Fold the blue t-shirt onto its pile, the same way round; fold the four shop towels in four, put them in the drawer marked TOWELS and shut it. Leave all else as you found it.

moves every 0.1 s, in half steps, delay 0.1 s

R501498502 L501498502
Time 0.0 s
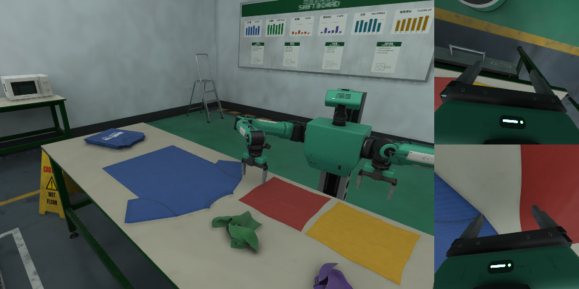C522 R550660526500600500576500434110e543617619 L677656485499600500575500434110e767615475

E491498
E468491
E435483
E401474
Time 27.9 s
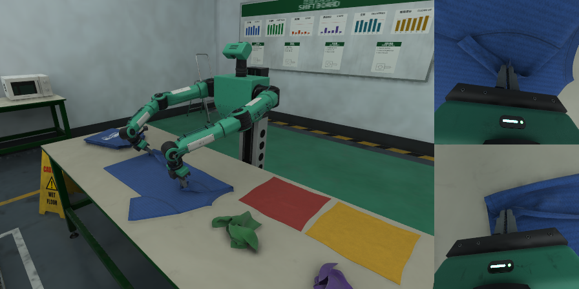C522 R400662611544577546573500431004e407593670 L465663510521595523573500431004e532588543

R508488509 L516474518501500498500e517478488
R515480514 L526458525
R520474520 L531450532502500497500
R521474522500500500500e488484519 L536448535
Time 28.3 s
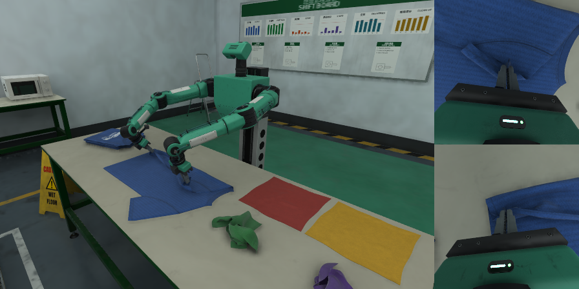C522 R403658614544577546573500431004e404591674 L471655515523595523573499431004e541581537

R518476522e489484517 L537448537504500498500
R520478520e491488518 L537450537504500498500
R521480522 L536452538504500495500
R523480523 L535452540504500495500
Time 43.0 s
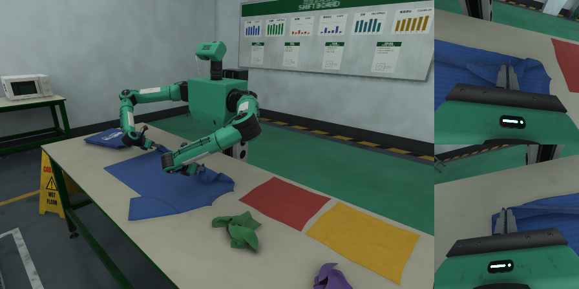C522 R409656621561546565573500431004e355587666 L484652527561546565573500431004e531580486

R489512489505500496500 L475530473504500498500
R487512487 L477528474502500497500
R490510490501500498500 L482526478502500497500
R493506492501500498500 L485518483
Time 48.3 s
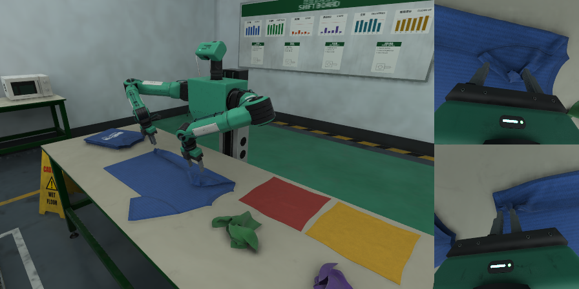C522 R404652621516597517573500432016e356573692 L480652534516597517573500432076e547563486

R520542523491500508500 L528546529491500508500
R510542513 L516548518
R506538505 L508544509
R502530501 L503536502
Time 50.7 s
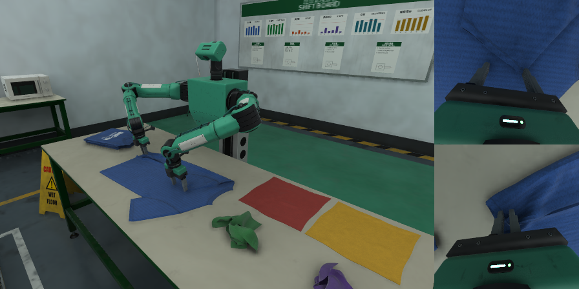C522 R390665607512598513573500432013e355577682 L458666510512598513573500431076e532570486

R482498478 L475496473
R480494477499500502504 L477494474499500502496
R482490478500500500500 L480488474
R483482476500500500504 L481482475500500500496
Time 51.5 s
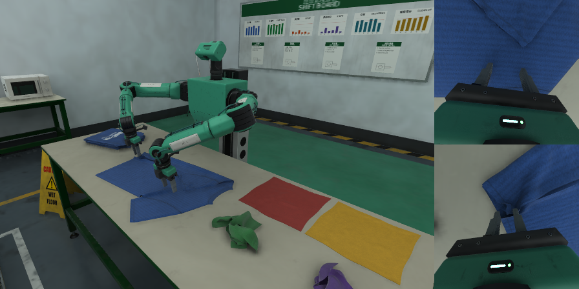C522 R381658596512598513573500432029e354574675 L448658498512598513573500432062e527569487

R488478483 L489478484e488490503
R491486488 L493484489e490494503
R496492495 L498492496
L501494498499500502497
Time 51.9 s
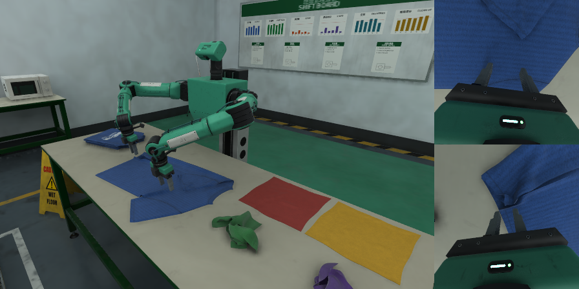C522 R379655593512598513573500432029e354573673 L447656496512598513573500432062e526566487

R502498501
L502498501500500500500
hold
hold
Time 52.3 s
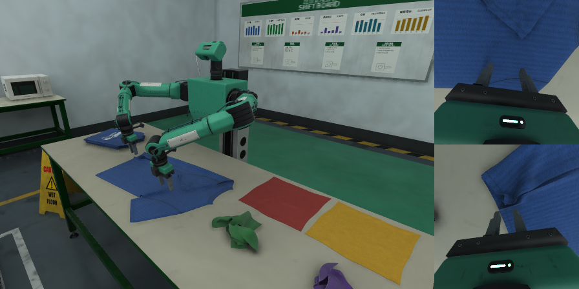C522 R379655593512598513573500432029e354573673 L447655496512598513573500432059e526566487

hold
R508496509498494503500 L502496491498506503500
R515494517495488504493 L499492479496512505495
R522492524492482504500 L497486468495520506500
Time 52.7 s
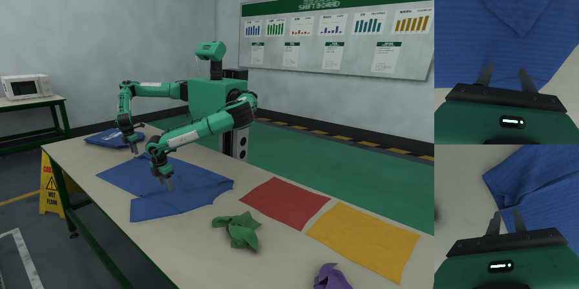C522 R380655595510599512576500435021e354573675 L446655494511599511570500429054e526566487

R526492528491476505495 L496482459493526509496
R527494531489472507500e503494525 L494484455491528511500
R526496528489472507495e502492527 L496486456493528512496
R522498524489474507500 L495488458494528511500
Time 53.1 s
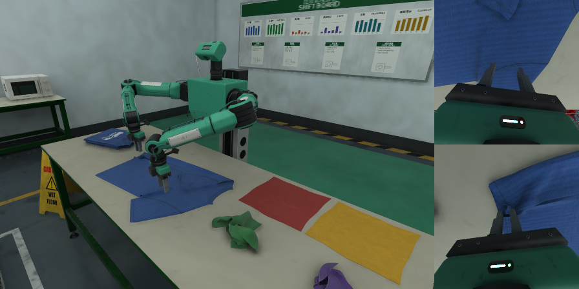C522 R386654601503600504588499453011e355571682 L445651483504600504552501415046e529566487

R518498519491474505500 L496488459493528509497
R516502518492474504500 L497492462494530508500
R513502515496474502496 L497492465496530505497
R513504515499474502500 L499494466499530502500
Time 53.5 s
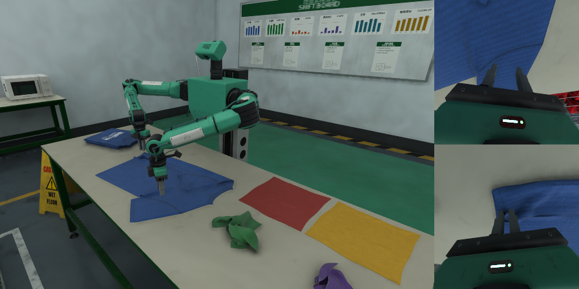C522 R389655605500600500595500469005e355572687 L444650476500600500534500406040e531566486

R512508514500476500500 L499494469499530502497
R510512513500476500500 L501496470500532500500
R506514512500474500495 L499496472500532500497e490502503
R505518509500474500500e500506497 L498496473500530500500
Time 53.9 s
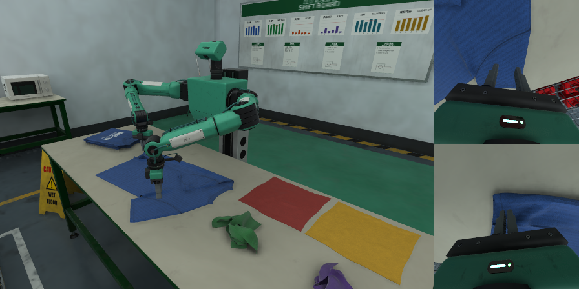C522 R390658607500600500599500490000e356573689 L444649468500600500509500400034e530567486

R505520506500476500500e499502492 L498496476500530500500
R503522502500484500500 L499496479500528500500
R502524501500490500500 L499500482499526502500
R502522501 L497498488499520502500
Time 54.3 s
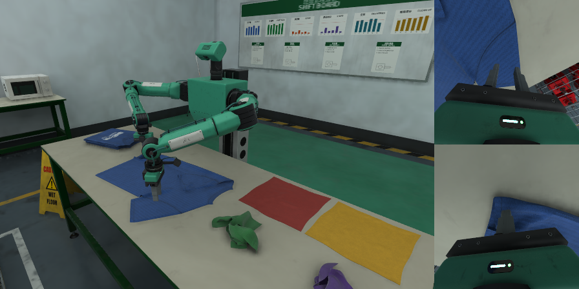C522 R391663608500600500600500501000e355575687 L443649464500600500488500401034e529568487

R503518502500498500500 L498498493500514500500
R502514501500498500500 L499496494500514500500
R502512501 L501498493500516500500
L501498496500510500500
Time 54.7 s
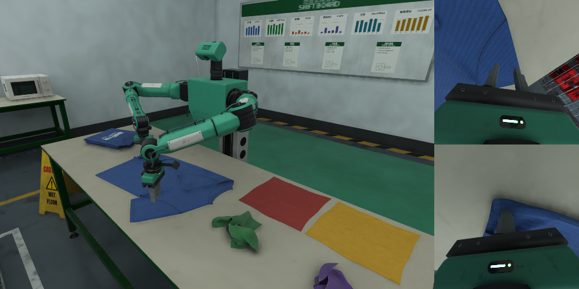C522 R391666608500600500600500502000e355576686 L443649462500600500478500402034e528569487

hold
hold
R505502506 L502500501499504502500
R509502512500502500500 L501500498499510502500
R514500521 L501498496500514500500
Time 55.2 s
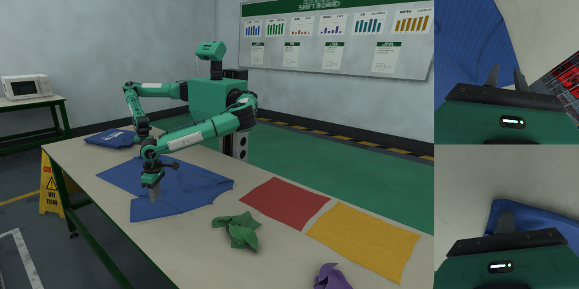C522 R392666609500600500600500501000e355577687 L443649462500600500474500403034e528569487

R518500526500504500500 L498498496500516500500
R519502528 L498500496500518500500
R519502528500502500500 L501500496500518500500e489502501
R518500526500502500500 L501500496500518500500
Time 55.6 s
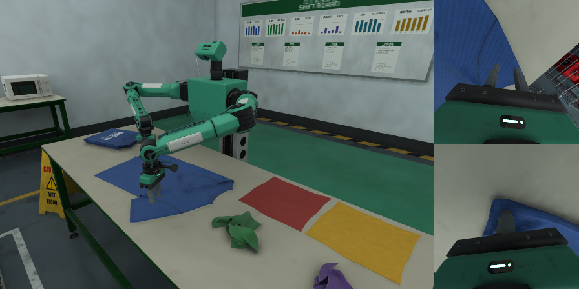C522 R395666614500600500600500499000e356577691 L442650461500600500462500407034e527570487

R519500528500504500500 L499500494500518500500
R519500528 L499500494500518500500
R518500529500504500500e504496511 L499500494499518502500
R519500528e504498511 L501500496499518502500
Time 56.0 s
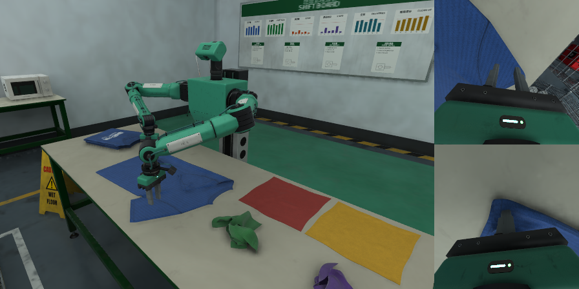C522 R398666618500600500600500498000e357577696 L442650459500600500451500413034e527570487

R518500526 L501500496500516500500
R518500526501502498500 L498498496500516500500
R516500522501504498500 L498498496500514500500
R512500517 L500498497500512500500
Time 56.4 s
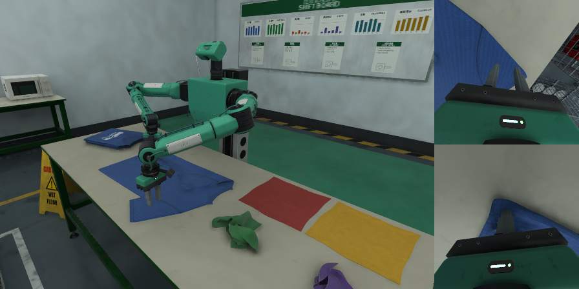C522 R402666624501600500600499495000e358578699 L441650458500600500440500420034e526571487

R509500515 L501500498500508500500
hold
hold
hold
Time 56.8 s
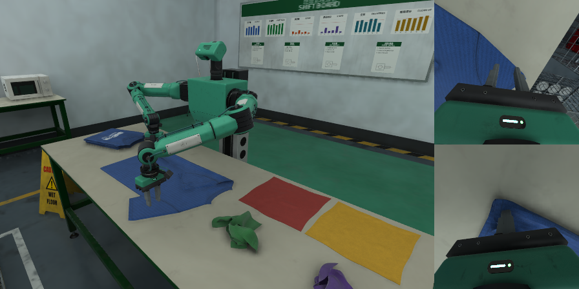C522 R403666626501600500600499495000e358578701 L441651458500600500437500422034e526572487

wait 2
R502480501502498501510 L498498503500502500500
R500458497500494500509 L492498504500504500500
R493446492499488502500 L488500506499506502500
R488446486499482502500 L485502506499506502500
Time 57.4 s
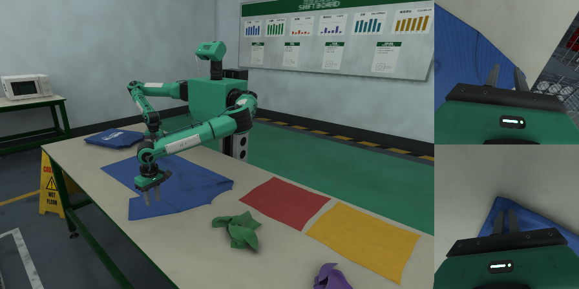C522 R402659625500600500600500500008e359576702 L439651458500600500435500424034e524572487

R480460477500478500500 L482504506
R467476467500474500506e494476478 L482506506
R453486456500472500500 L482506506
R445486447500472500504 L485504506
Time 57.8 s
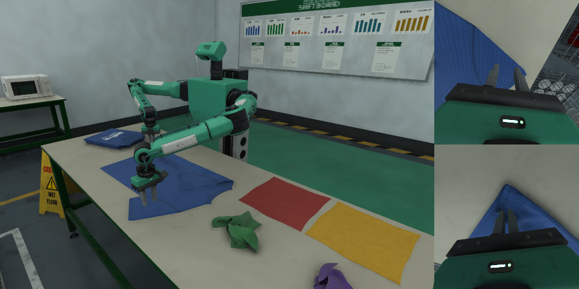C522 R397653619500600500599500515014e358571699 L436652459500600500434500425034e520573488

R438488439500472500500 L485504506e472500506
R434492436500472500503 L485504506500500500500e472504506
R429492432500474500500 L482506506e474510508
R427494431499474502504 L485508506e472510506
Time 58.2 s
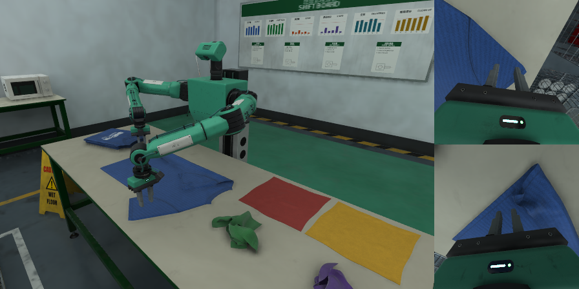C522 R381651604501600501593499538021e356569690 L431653460500600500434500425034e516574489

R429496432499472502500 L485508506
R432496434499472502500 L485506506
R435498437499474502500 L482508506
R438502439499476502503e497502442 L482506506
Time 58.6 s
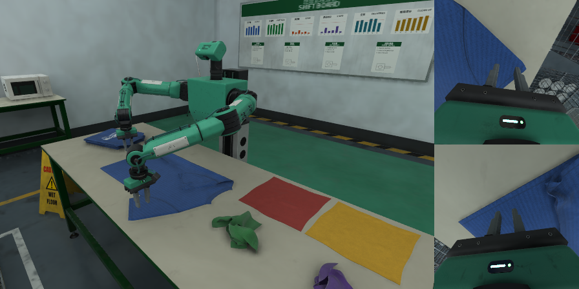C522 R366651590500600500583499556025e355569678 L428656461500600500434500425034e512575490

R437506438499476502500e498504440 L482506506
R437512438499478502500e500508434 L482506504
R441518442500478500500 L481508505
R447524448500478500500 L482510504
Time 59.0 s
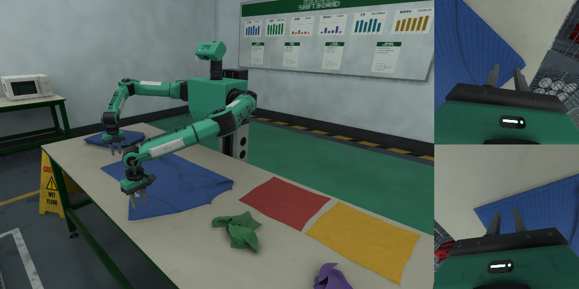C522 R352654576501600501572499569028e355570665 L423658462500600500434500425034e507577492

R456528458499484502500 L485514503
R469534471499490502503 L488520503
R480534480499494502500 L492522501
R489530489 L493520499
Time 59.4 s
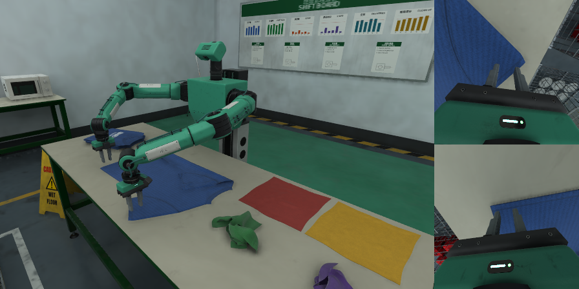C522 R344660569501600501566499575031e355575657 L420662462500600500434500425034e503580494

R497518498 L497512500
hold
R502498501
hold
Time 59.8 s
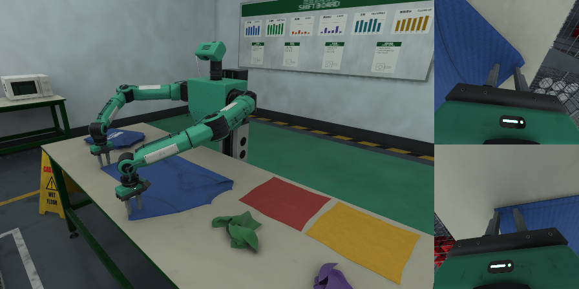C522 R344663568500600500566499575031e356577656 L419664462500600500434500425034e502582494

hold
hold
R503500500 L503500500
R503502500 L502502497
R501504498 L504506495
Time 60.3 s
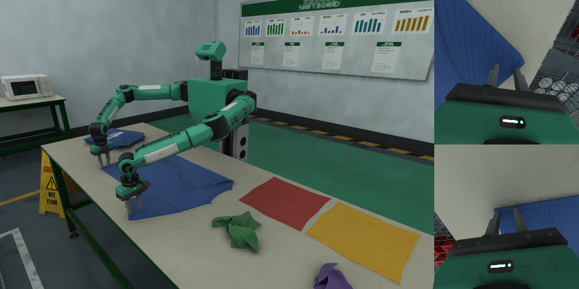C522 R344664568500600500566500575031e356577656 L419664461500600500434500425034e502582494

R501508498 L505508494
R501508498 L503510492
R501508498 L503510492
R500508497 L505508494
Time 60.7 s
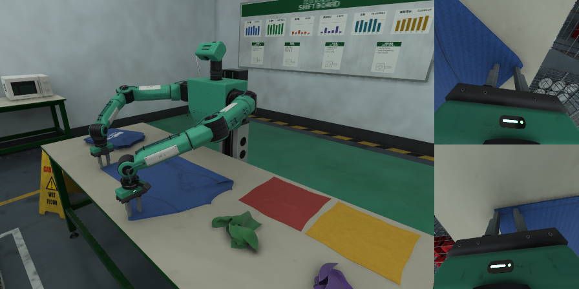C522 R344665568500600500566500575031e356578655 L420666460500600500434500425034e501584495

R500506500500500500497e503500487 L505506494
R500504500499500502509e502500491 L504504495
L502504497e487504507
R503504500500500500500
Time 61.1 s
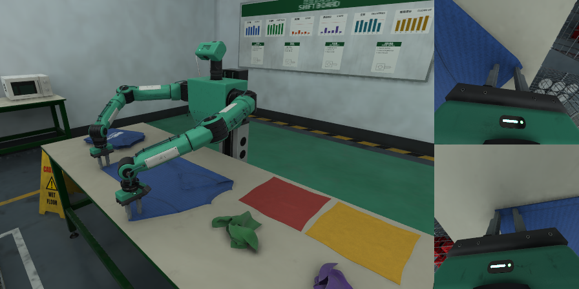C522 R343666567500600500566500575030e356578654 L420667459500600500434500425034e501584495

hold
hold
hold
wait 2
R503504502500500500493 L504504501500500500493
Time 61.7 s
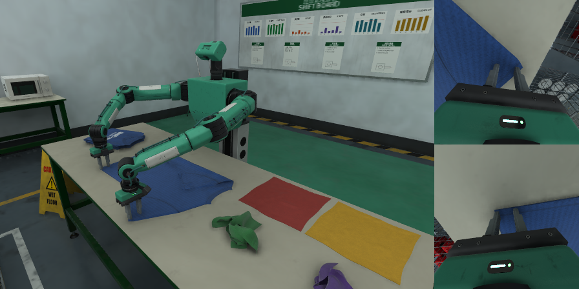C522 R343666567500600500566500575030e356578653 L420667458500600500434500425034e500584495

R505504504500500500490 L506504505500500500490
R506504505 L508502506500500500494
R505504506500500500493 L508502506501500498490
R507504508 L508504506
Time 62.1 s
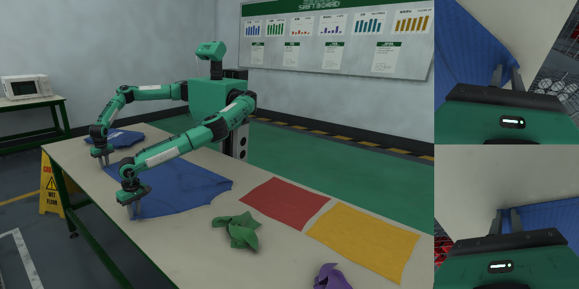C522 R344666568500600500566500575013e356578654 L421667459500600500434500425014e502584495

R505504506500500500497 L508504506500500500496
R505504506 L508502506
R505504506500500500496 L508504506500500500497
R507504508 L508504506
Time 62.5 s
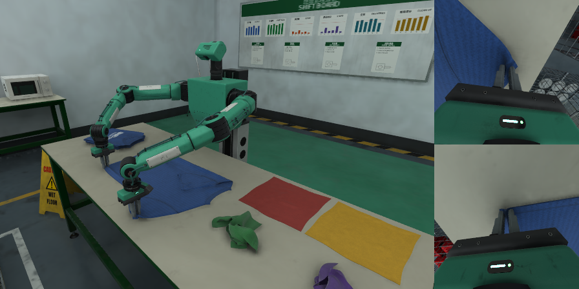C522 R344666568500600500566500575006e356578655 L421667460499600500434499425006e503583494

R507504508 L508502506500500497495
R507504508 L508502506
R505504506 L508504506
R504504505501500498490
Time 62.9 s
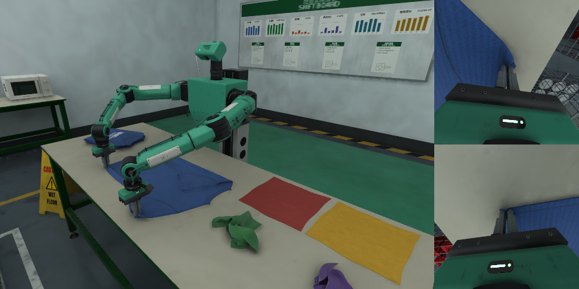C522 R345666569499600500566500575006e356577656 L422667461500600500434500425004e504583494

L505502504
hold
R503504502500500500500
hold
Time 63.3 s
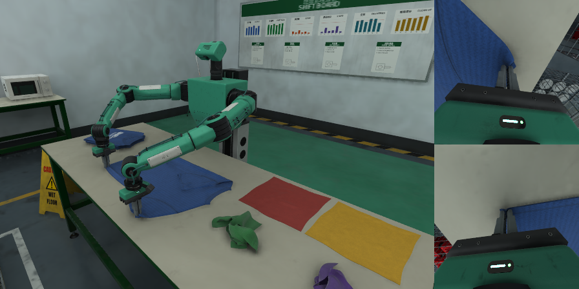C522 R345666569500600500566500575004e356578656 L423667461500600500434500425004e504583493

hold
hold
R504498505 L507492508
R505492504 L510478513
R506484505 L516460518
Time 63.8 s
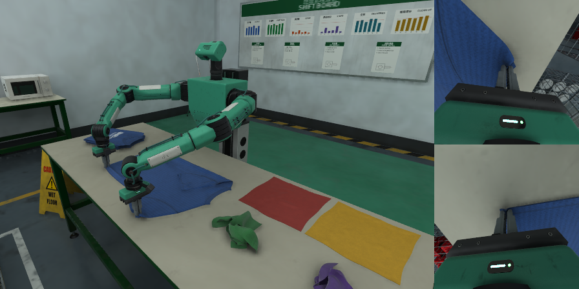C522 R345666570500600500566500575004e356577657 L423666462500600500434500425004e506581493

R508476506 L520446520
R508474506 L523444526
R508476506499500502500 L523448528499500502500e530464491
R508480509498500503500 L525452530e532464492
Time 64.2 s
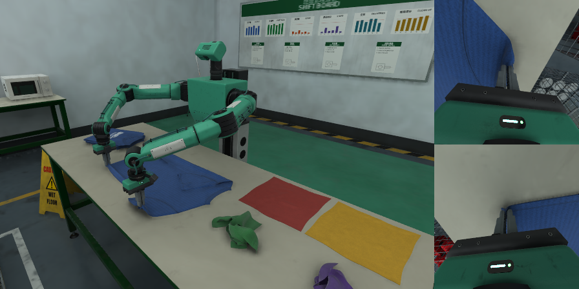C522 R347661571500600500566501575004e355575659 L427655467500600499434499425004e514573490

R510480510495500504500 L525452530499500502500e533468493
R511482511495500504500 L528452532498500503500
R511482511495500504500 L530454533498500503500
R513484513495500504500 L530456533498500503500
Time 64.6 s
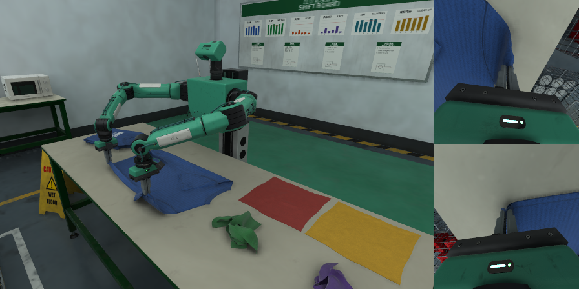C522 R348658572497600497566505575004e355573664 L432646473498600497434496425004e523566488

R513484513494500505500 L531458535496500502500
R513486513495500506500 L531460535496500502500
R512486514495500506500 L532460537498500503500e531474499
R513486515494500505500 L532458537498500503500
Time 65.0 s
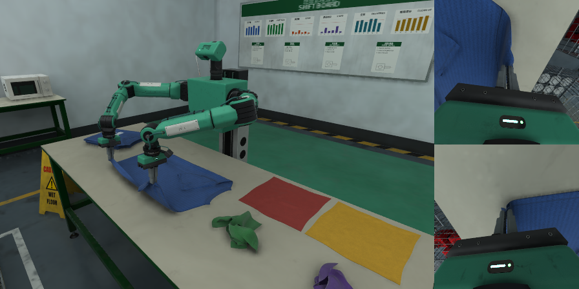C522 R351655575493599492565510575004e354571669 L438638480495600494434493425004e532561487

R513484515492500507500 L535458537496500502500
R513484515492500507500 L535460540496500502500
R515486517492500507500 L535462540498500503500
R515488517491500508500 L536468538498500503500
